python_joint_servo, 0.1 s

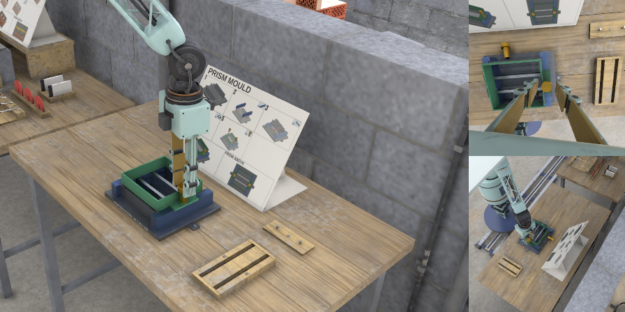R joints 33 38 103 0 39 163, 671 -422 122, 0 0 -100, -29 -96 0, 49. Torso joints 138. Base. Camera -119 -1275 912, 64 56 -52, 68 -73 5
arm.servo_j([0.582, 0.666, 1.797, 0.000, 0.680, 2.851])
arm.gripper.move(0.049)
torso.move(0.138)
base.move(0.000, 0.000, 0.000)

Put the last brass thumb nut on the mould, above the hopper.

arm.servo_j([0.568, 0.638, 1.773, -0.001, 0.733, 2.848])
arm.gripper.move(0.056)
